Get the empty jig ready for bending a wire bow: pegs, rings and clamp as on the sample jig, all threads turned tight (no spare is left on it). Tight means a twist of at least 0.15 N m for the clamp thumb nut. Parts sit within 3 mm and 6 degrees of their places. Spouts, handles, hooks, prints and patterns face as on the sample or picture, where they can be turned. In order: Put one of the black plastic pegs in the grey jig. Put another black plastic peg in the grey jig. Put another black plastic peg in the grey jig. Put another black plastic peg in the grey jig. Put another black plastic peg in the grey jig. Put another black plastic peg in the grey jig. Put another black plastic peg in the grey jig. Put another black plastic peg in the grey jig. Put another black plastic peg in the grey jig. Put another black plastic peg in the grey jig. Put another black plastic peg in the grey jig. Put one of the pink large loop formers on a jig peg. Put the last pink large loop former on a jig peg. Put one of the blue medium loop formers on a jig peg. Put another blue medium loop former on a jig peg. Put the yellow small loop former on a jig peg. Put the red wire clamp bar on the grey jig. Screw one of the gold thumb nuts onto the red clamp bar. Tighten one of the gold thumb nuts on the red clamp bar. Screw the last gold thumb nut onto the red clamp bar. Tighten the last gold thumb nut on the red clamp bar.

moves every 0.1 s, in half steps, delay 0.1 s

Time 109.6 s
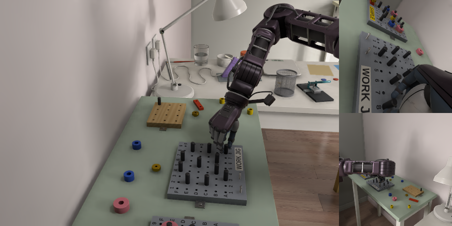C528 R536626435500600500428500431010t513523604i513555605m506537562r492533555l482533549e584558505

R502496498r500501501l500500501
R502482498l500500501
R500466496t500494500i500506500
R489456489502504502500t500486500i500514500
R475454479502508500500
R449468462500512500500
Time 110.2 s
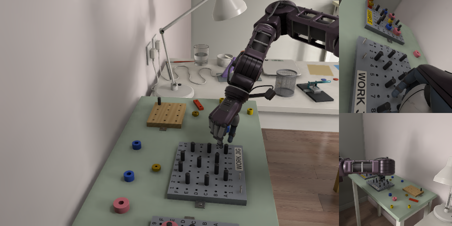C528 R534619434500600500427500432022t513515605i513564605m506537562r492534555l482533550e583554504

R425484447500514500500
R412496436500516500500e417494434
R407498433500516500500e421496427
R407500433500516502500e426502422
R409500435500516502500e434506421
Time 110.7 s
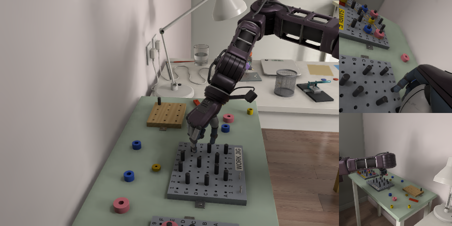C528 R515616421501600500419501441031t513509604i513569605m506537562r492534555l482533550e564552488

R409500435500518502500e439508417
R407498435500518502500e445508412
R407498435500518502500e450512407
R409500435500516502500e456514401
R409500435500516502500
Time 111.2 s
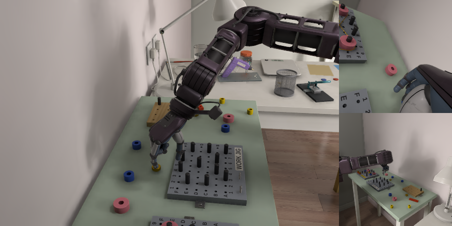C528 R492616405501600500411501454031t513509604i513569605m506537562r492534555l482533550e550555465

R409500435500516504500
R416510440500516504500
R427520446500514502500
R454534467500510502500e494560418
R480540486500508502500e501554460
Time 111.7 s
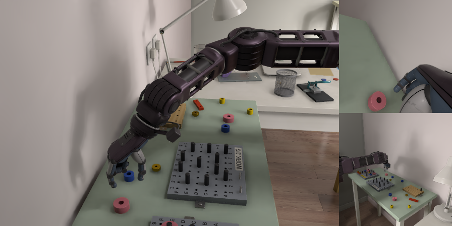C528 R471619390501600500406501465031t513509604i513569605m506537562r492534555l482533550e545565438

R496530500e501532488
Re500512498
R500500500
hold
hold
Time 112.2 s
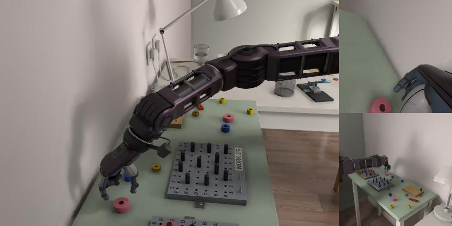C528 R470624390500600500405500468031t513509604i513569605m506537562r492534555l482533550e546570437

R502516500t500504500i500497500
R502532500t500509499i500492499m500500498r500500498l500500499e503530494
R502540500t500504500i500497500m499500500r499500500l501500500
R502534498t500508499i500493499m500500499r500500499l500500499
R502522498t500503500i500496500m500500501r500500501l500500501
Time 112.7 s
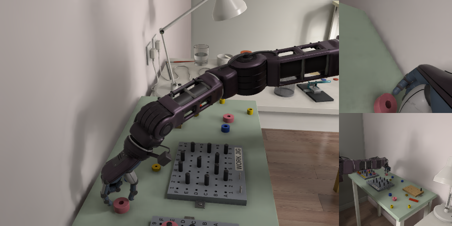C528 R470630390500600500405500468022t513516604i513564605m505537562r492534555l482533550e546575435

hold
R502504500t500501500i500499500
Rt501506499i501494499m500500499r500500499l500500499
Rt501510498i501490498m500500497r500500497l501500498
Rt501510498
Rt501511498i501490498m500500497l501500498
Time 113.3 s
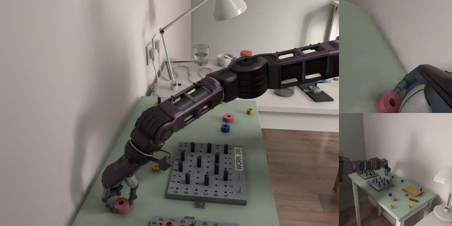C528 R470632389500600500405500468018t513518604i513561605m505537560r492534553l483533549e546576435

Rm500500497r500500498l501500498
Rr500500498
R500492500m500500497r500500498l500500498
R502474500
R504452501m500500498r500500498l500500498
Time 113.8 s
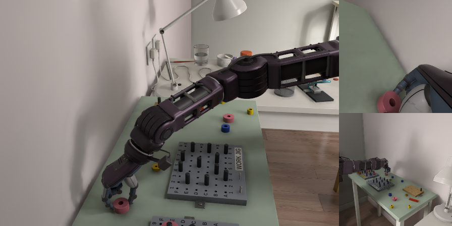C528 R470630389500600500405500468018t513518604i513561604m505537556r492534551l483533546e546575435

R508434503m500500498r500500498
R523432509
R549446518
R574466529m500501499r499501499l500501499
R591484537e517472603
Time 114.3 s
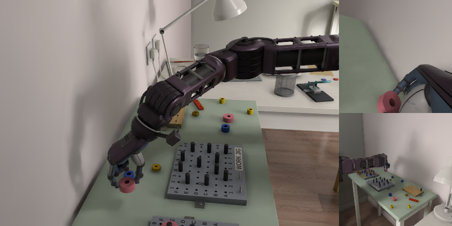C528 R478616393500600500405500468018t513518604i513561604m505537554r492534549l483533544e546566450

R598496540
R602502540
R599502536t500510498r500501499l500501499
R593504535
R576510529
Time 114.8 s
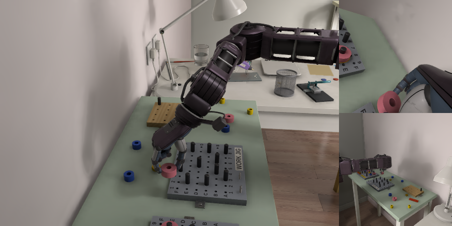C528 R502616403499600500405499468019t513518604i513561604m505538553r492535548l482535543e553563472

R549518518
R525520507
hold
hold
hold
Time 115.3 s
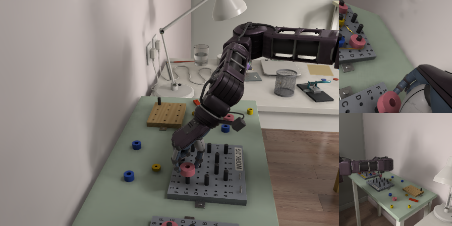C528 R508619406500600500405500468019t512518604i513561604m505538553r492535547l482535543e555565476

hold
hold
hold
R501500496
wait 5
R502502500e500494500
R502506500
